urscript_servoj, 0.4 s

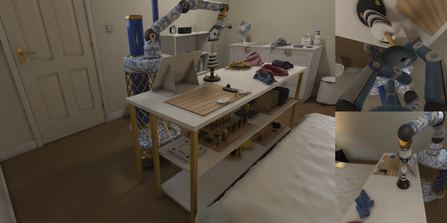R joints -65 48 -16 54 -5 100 140, 376 397 1091, 1 -44 -90, 4 -90 44, 55, tips 0 28 103, 34 19 148, -34 19 148. Torso joints 582. Base. Camera 1458 -1053 1249, -70 59 -40, 66 75 -5
servoj([-1.1412, 0.8387, -0.2711, 0.9384, -0.0786, 1.7445, 2.4520])
rq_move(157)
set_thumb([0.000, 0.028, 0.103])
set_index([0.034, 0.019, 0.148])
set_middle([-0.034, 0.019, 0.148])
set_torso([0.582])
set_base([0.000, 0.000, 0.0000])

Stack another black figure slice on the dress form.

servoj([-1.1511, 0.8423, -0.2782, 0.9551, -0.0845, 1.7223, 2.4750])
rq_move(184)
set_thumb([0.000, 0.029, 0.102])
set_index([0.018, 0.016, 0.145])
set_middle([-0.018, 0.016, 0.145])
